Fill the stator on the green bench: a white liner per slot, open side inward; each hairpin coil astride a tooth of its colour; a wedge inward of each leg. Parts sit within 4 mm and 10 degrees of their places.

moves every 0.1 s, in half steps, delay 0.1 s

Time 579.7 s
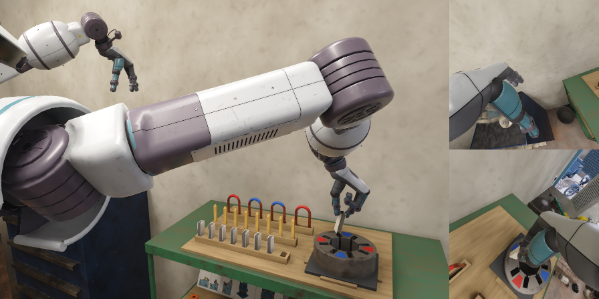C512 R596601482482597514596521481003t522540653i525571655m508556578e549500376 L396496565500600500469500405119t521514652i530370654m506370654e292490499

R509508496500500507500
R508506495500500504500
R506506494
R506506494
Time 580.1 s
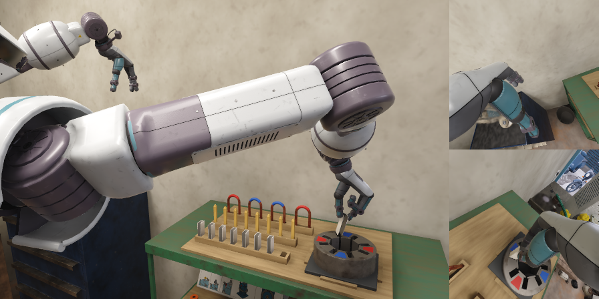C512 R597603481478596514595525480003t522540653i525571655m508556578e550501376 L397496565500600500469500405119t521514652i530370654m506370654e292490499

R502506497498500496500
R495504501495500492500
R490502508494500490500
R489502510493500489500
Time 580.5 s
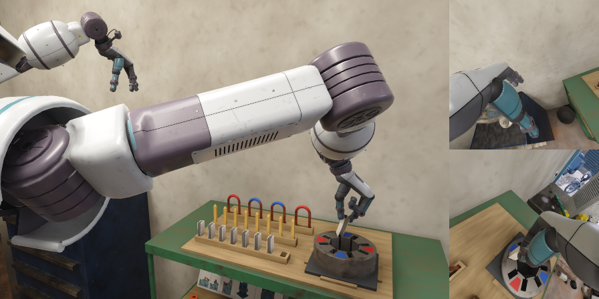C512 R597604481481597512596521480002t522540653i525571655m508556578e549500378 L396496565500600500469500405119t521514652i530370654m506370654e292490499

R491502507493500491500
hold
R500500500
hold
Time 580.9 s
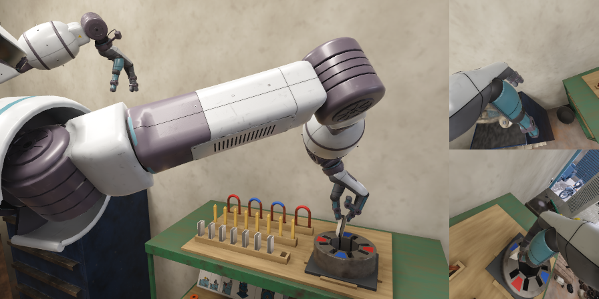C512 R596604482486599509597516479002t522540653i525571655m508556578e548498381 L396496566500600500469500405119t521514652i530370654m506370654e292490499

hold
R491508507492500490500
R483518513486500480500
R484530516489500484500
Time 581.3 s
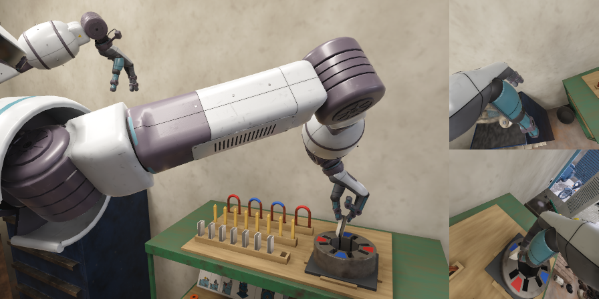C512 R595606482490599506597511478002t522540653i525571655m508556578e547497387 L397495565500600500469500405119t521514652i530370654m506370654e292490499

R490538508493500491500
R499542502
R501538498
R501528498500500500500
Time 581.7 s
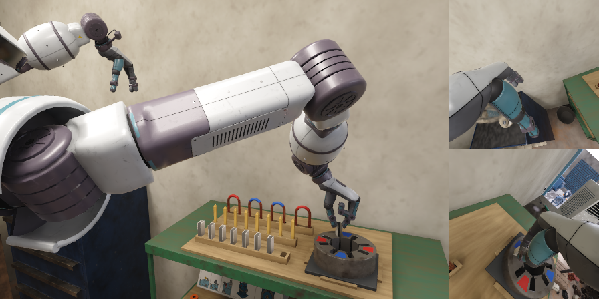C512 R594614484497600501597504478002t522540653i525571655m508556578e546499393 L396496566500600500469500405119t521514652i530370654m506370654e292490499

R500514500
hold
hold
hold
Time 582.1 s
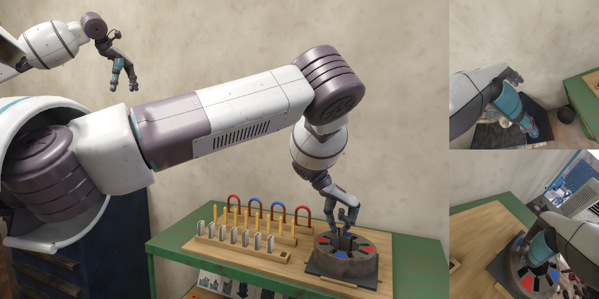C512 R593616484497600501598504478003t522540653i525571655m508556578e546500394 L396496565500600500469500405119t521514652i530370654m506370654e292490499

hold
R501502498t502507498i500494498
Rt501502499i500498499
R500502500t500499500i500501500
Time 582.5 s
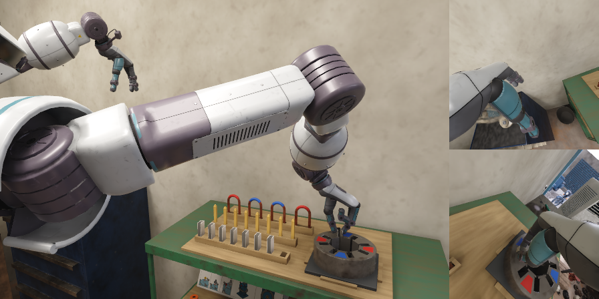C512 R594617484497600501598504478003t522540653i525571655m508556578e546500394 L396496565500600500469500405119t521514652i530370654m506370654e292490499

hold
Rt500499500i500501500
Ri500501500
Rt500497500i500503500
Rt500493500i499509500m500498503
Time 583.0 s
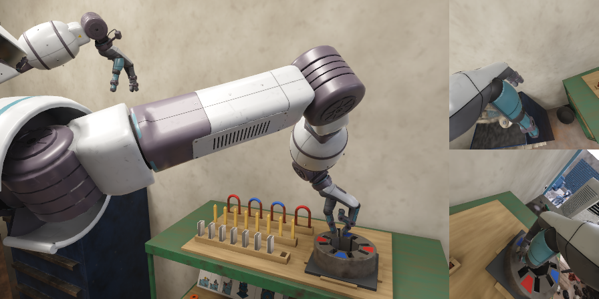C512 R594617484497600501598504478007t522537653i525573655m508556578e546500394 L396496565500600500469500405119t521514652i530370654m506370654e292490499

Rt500492500i498510500m500500505
R500494500t499495500i498508500m500499510
R500476500t500499500
R491460499500502500500t500502500m500501505
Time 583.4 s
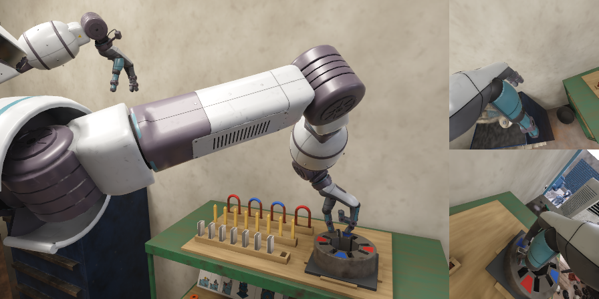C512 R594615484497600501598504478018t521531653i523583655m509555587e546499393 L397496565500600500469500405119t521514652i530370654m506370654e292490499

R453460497500508500500m500500503
R414472496499516497500t500501500m500500503e493474496
R389486495499520497500
R380500494498522499500m500500502
